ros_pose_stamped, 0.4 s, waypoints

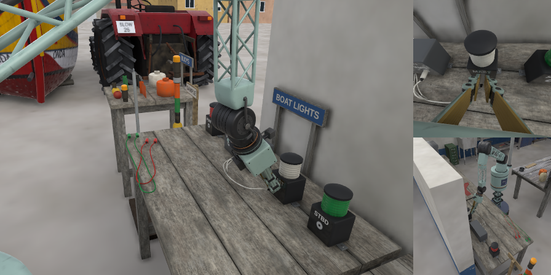R 397 -750 68, 15 -57 -81, -98 -1 -18, 15. Camera -251 -226 599, 83 -36 -42, -39 -92 3
pose: {position: {x: 0.3972, y: -0.7498, z: 0.0680}, orientation: {x: 0.657, y: -0.687, z: 0.272, w: 0.149}}
gripper: {position: 0.0145}

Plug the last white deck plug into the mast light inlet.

pose: {position: {x: 0.3969, y: -0.7486, z: 0.0690}, orientation: {x: 0.657, y: -0.687, z: 0.271, w: 0.152}}
gripper: {position: 0.0258}
